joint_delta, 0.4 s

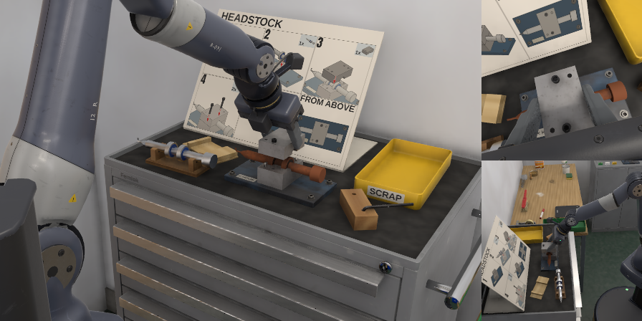R joints 47 28 90 9 27 -12, 450 -398 100, 44 -38 -81, -66 -75 -2, 56. Torso joints 531. Base. Camera -567 -170 526, 90 -13 -42, -14 -99 2

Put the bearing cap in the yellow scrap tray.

R572496480630551279490
